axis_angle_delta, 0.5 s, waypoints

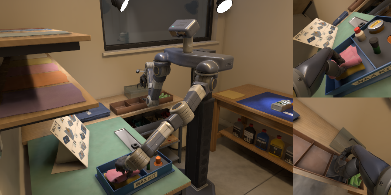R 27 -572 1004, 0 0 -100, -12 -99 0, 36, tips 15 21 124, 24 72 126, 6 72 125, -10 41 66, -21 39 60. L 619 233 868, 1 -17 -99, -5 98 -17, 2, tips 15 -36 125, 22 -54 126, 5 -52 126, -10 -43 56, -22 -42 51. Base. Camera 955 988 1576, -49 -80 -35, -85 53 -3

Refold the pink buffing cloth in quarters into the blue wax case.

right position: 0.0 0.0 -0.9; thumb: 0.0 0.0 0.0; ring: 0.0 0.0 -0.1; little: 0.0 0.0 0.0
left position: 0.0 -0.1 -0.9; gripper: 0.0; thumb: 0.3 -2.8 -1.1; index: -0.3 1.7 -0.7; middle: 0.1 1.3 -0.7; ring: 0.0 0.0 0.0; little: 0.0 0.0 0.0
base: 0.0 0.0 0.0
